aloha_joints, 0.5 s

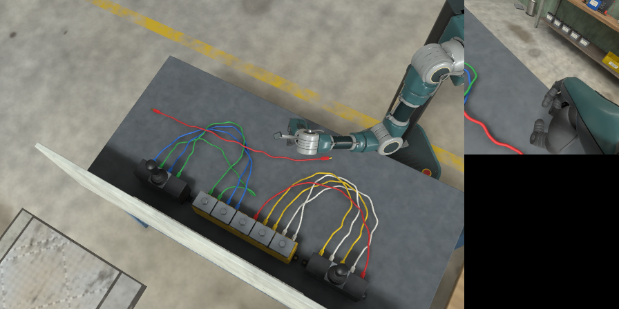R joints 15 16 86 99 -58 -108 96, 13 -606 107, -9 -25 -96, -94 35 0, 13, tips 17 27 106, 18 67 108, 6 44 74, -10 40 66, -21 39 60. Torso joints 779. Base. Camera 720 -863 1760, -39 2 -92, 24 97 -9
[0.267, 0.286, 1.509, 1.735, -1.012, -1.880, 1.672, 0.13, 0.017, 0.027, 0.106, 0.018, 0.067, 0.108, 0.006, 0.044, 0.074, -0.010, 0.040, 0.066, -0.021, 0.039, 0.060, 0.779, 0.000, 0.000, 0.000]

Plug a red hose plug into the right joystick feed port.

[0.268, 0.285, 1.508, 1.736, -1.012, -1.881, 1.671, 0.13, 0.018, 0.027, 0.106, 0.018, 0.067, 0.108, 0.007, 0.044, 0.074, -0.010, 0.040, 0.066, -0.021, 0.040, 0.059, 0.779, -0.071, -0.098, -0.002]
